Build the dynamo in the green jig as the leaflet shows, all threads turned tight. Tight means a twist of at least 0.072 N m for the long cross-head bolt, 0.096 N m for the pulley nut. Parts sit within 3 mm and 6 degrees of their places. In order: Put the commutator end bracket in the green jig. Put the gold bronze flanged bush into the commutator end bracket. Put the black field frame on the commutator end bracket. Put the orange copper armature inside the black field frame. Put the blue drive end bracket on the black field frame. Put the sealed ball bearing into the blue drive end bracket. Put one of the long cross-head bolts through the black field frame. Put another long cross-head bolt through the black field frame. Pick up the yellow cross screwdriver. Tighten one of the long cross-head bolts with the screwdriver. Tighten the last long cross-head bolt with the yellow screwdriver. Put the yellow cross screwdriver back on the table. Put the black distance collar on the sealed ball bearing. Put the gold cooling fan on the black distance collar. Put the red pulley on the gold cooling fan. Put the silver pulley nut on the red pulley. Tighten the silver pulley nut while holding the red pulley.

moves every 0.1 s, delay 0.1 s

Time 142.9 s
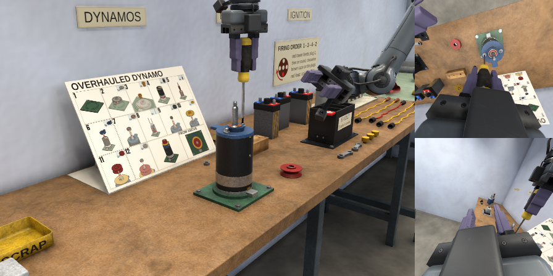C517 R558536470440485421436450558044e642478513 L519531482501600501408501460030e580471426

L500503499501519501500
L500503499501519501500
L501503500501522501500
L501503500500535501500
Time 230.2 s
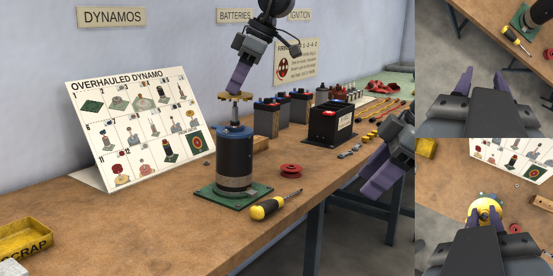C517 R512542476458590505511500599027e558461542 L566570407455586524527487595050e676511365

hold
R500508501
R500516501499499499500
R500517500
R500515500500500500500
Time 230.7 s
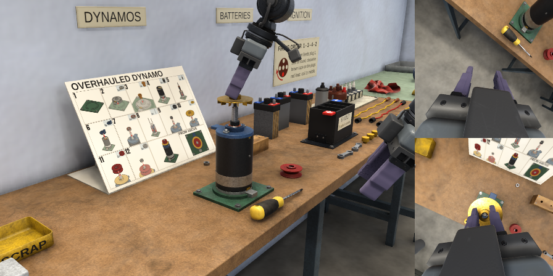C517 R512546476458591504511500599027e559464543 L567570407455586524527487595050e676511365

R500514500
R500514500
R500515500
R500515500
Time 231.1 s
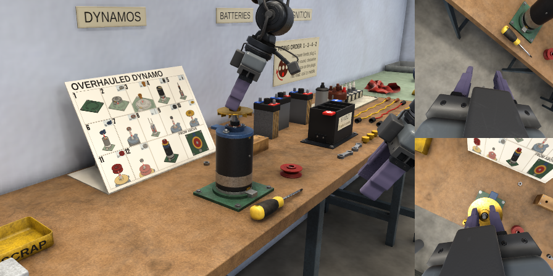C517 R512553476458591504511500599027e560467542 L567570407455586524527487595050e676511365

R500511500
R500506500
R500502500e498497499
R500501500e498497499
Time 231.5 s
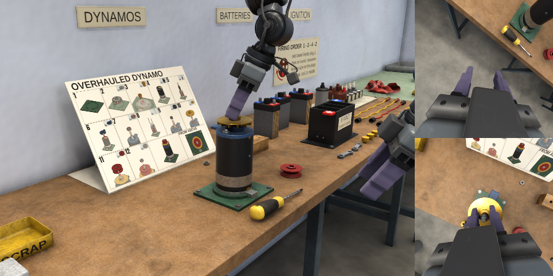C517 R512557476458591504511500599027e560469542 L567570407455586524527487595050e676511365

hold
hold
R500501500500500500516
hold
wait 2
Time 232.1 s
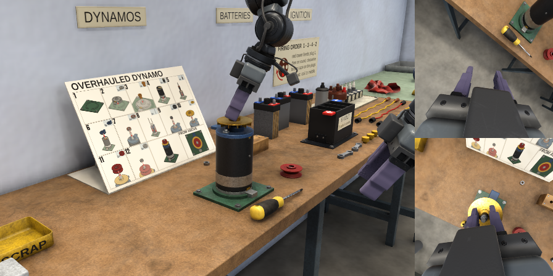C517 R512557476458591504511500599027e560468541 L566570407455586525527487595050e676511365

hold
hold
R500495500
R500486500
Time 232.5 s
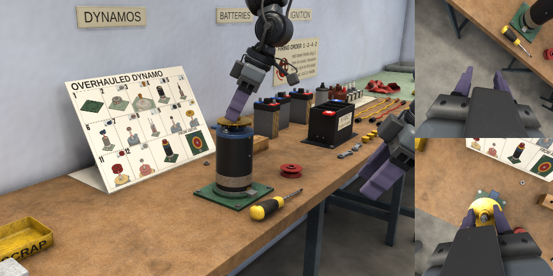C517 R512557476458591504511500599043e560468541 L566570407455586524527487595050e676511365

R500476500
R500469500
R499470500
R500478500
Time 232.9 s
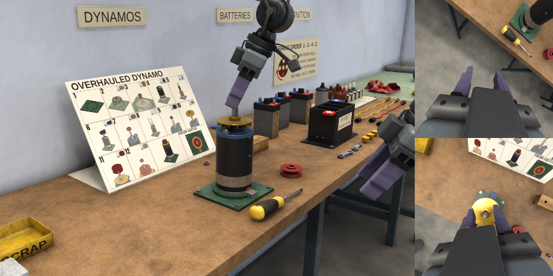C517 R512546476458591504511500599043e558463543 L566570407455586525527487595050e676511365

R500486500
R500492500
R500495500
hold
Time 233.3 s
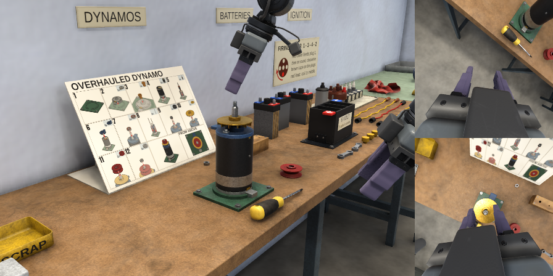C517 R512540476458591504511500599043e558461543 L566570407455586525527487595050e676511365

hold
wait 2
R500501496499499501500
R500502490497498502500
R501503483495498503500
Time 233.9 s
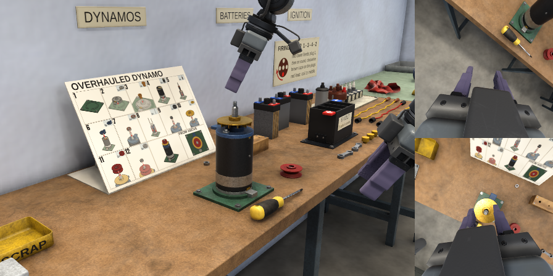C517 R512540475457590503510502599043e558462543 L566570407455586524527487595050e676511365

R502503478493497505500e506514502
R503503473492497507500e509522504
R503501472490499508500e512525504
R502498471489500509500e515527505
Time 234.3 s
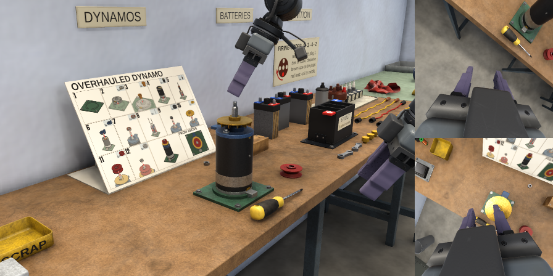C517 R513541467451587493506511599043e560467543 L566570407455586525527487595050e676511365

R502494475490502510500e517529505
R503491480490505511500e521531506
R503490488491508511500e525532507
R503489498493512509500e527533507
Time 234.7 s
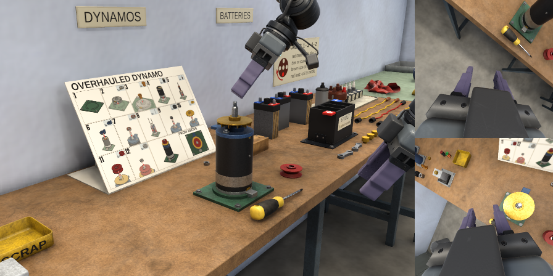C517 R514539455439577482507527596043e567480545 L566570407455586524527487595050e676511365

R504489508494515507500e530530507
R507491519496517505500e533528508
R512495530499520502500e534525508
R517498537500522499500e534522507
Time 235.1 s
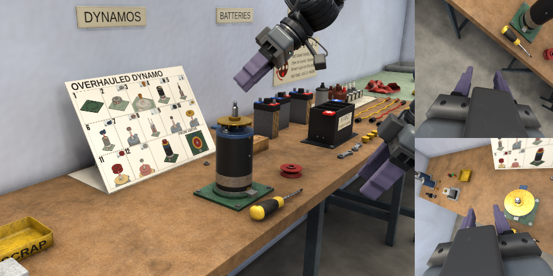C517 R516535460428569493527537589043e585497549 L566570407455586525527487595050e676511365

R523502542501522495500e533518507
R528506545503521492500e534515507
R534509545503520489500e533512507
R537510543503519487500e532510506
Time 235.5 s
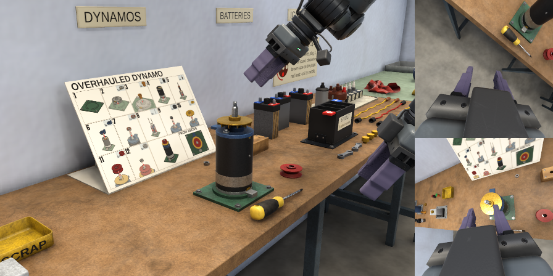C517 R525536477434574515554532578043e597504551 L566570407455586525527487595050e676511365

R540511539503517486500e530508505
R540510534502515486500e527506505
R538509528501513486500e524505504
R534507522500511488500e520503503
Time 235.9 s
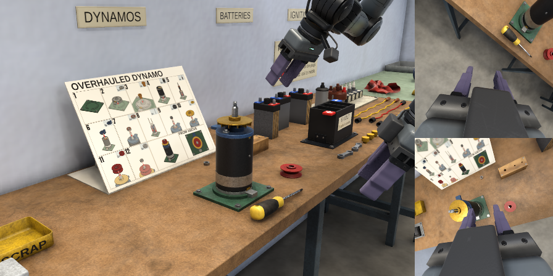C517 R545541496460586533579514560043e614508554 L567570407455586525527487595050e676512365

R529505516500509490500e516501502
R523504512500506492500e512501501
R515503507500504494500e508501501
R508501504
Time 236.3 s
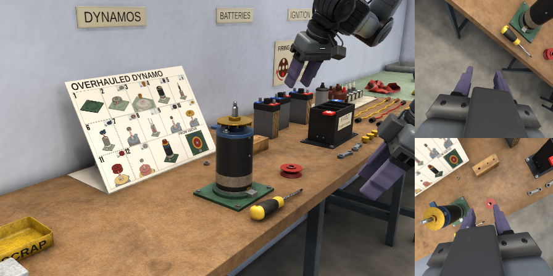C517 R556543502476590536586503550043e620508555 L566570407455586525527487595050e676511365

hold
hold
hold
R499511500500500500536
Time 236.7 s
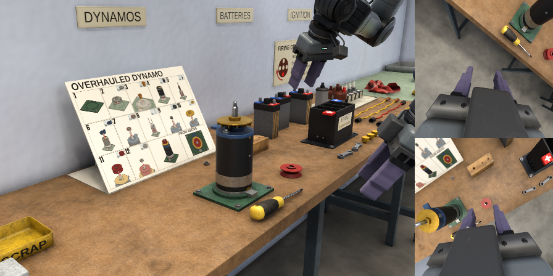C517 R558543503479591537587501549043e621508555 L566570407455586525527487595050e676511365

R500524500
R500537500
R500546500
R500551499
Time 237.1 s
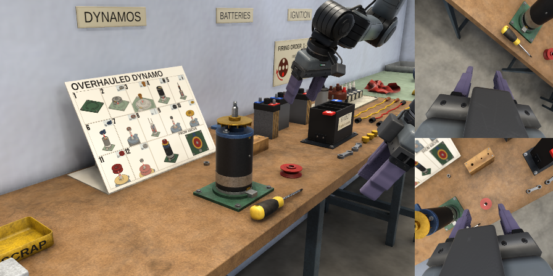C517 R557558503479591537587500549078e623509555 L566570407455586524527487595050e676511365

R500552499500500500500
R500550500
R500545500
R501535500
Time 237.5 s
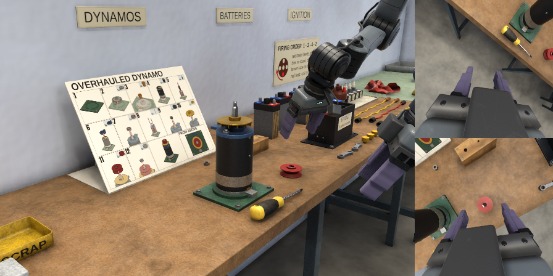C517 R557580503480590537587500548079e624512551 L566570407455586524527487595050e676511365

R501524499
R500514500
R499507500
R500503500
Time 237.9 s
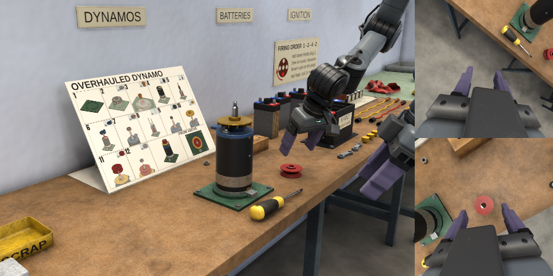C517 R558588503479591537587500549079e624513550 L566570407455586524527487595050e676511365

hold
hold
R500500500
R499502500
R497509504
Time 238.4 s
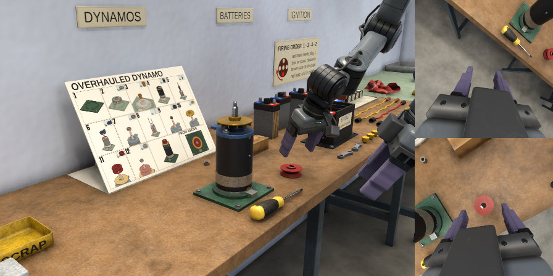C517 R558588503479591537587500549079e624513549 L566570407455586524527487595050e676511365

R495517507
R495522509
R494524509
R496522506
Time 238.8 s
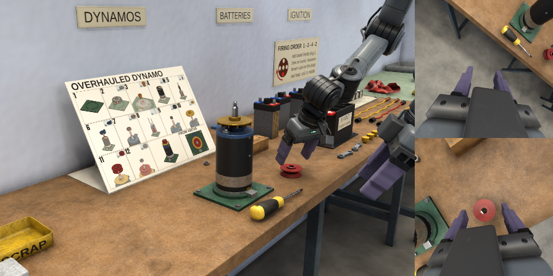C517 R555597507480591537587500548079e625515546 L567570407455586524527487595050e676511365

R498517502500500500460
R500511501500500500460
R500506500500500500460
R500503500
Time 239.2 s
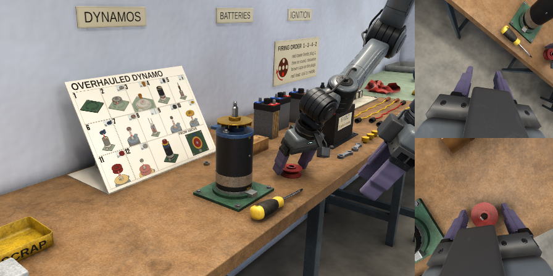C517 R555603508480591537588500548079e625516544 L566570407455586524527487595050e676511365

R499501500500500500460
R500500500500500500460
R500500500500500500490
R500500500500500500490
R500500500500500500490
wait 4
R499488500500499500500
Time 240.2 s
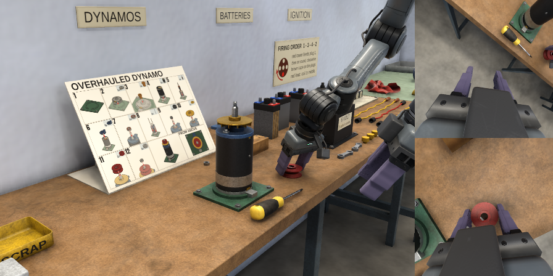C517 R555603507480591537587500548059e625516544 L566570407455586524527487595050e676511365

R498475499500497500500
R491463495500493500500
R485455490500488500500
R480451487500484500500
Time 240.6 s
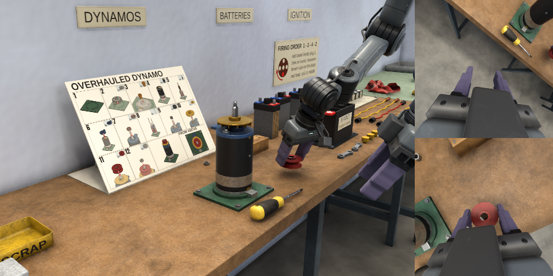C517 R553594507478591536585500553059e625514547 L567570407455586525527487595050e676511365

R479451486500482500500
R478451486500481500500
R478452485500480500500
R476453483500479500500
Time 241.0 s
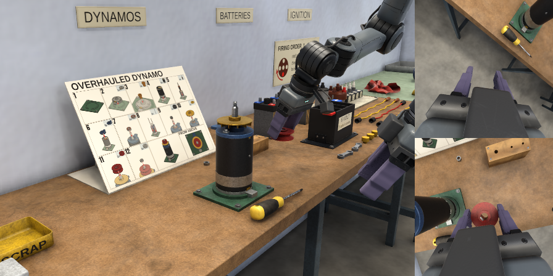C517 R544572500469591528567500574059e625514548 L567570407455586525527487595050e676511365

R475455481500478500500
R472456479500476501500
R469460478500473501500
R468468477500470500500
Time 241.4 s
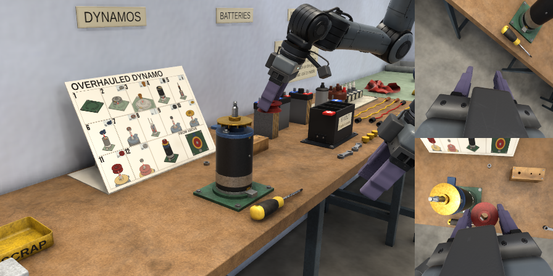C517 R532550491460591514533500594059e626522530 L567570407455586524527487595050e676511365

R467476475500469500500
R468483475501470501500
R471488477501472501500
R478494483500478501500
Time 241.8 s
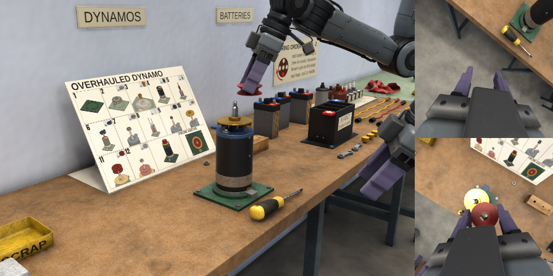C517 R519541481458591497493500600059e622525508 L567570407455586524527487595050e676511365

R486499488500485500500
R493503494500493500500
R498505499
hold
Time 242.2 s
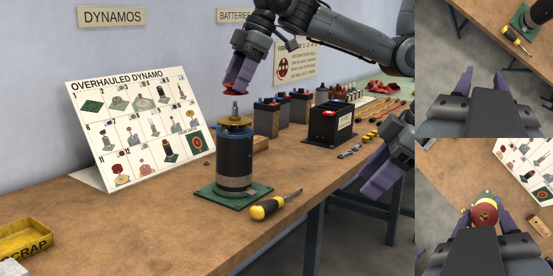C517 R512540475460591487470500595059e617524494 L566570407455586524527487595050e676511365

R500500500
hold
hold
R500502500500502500500
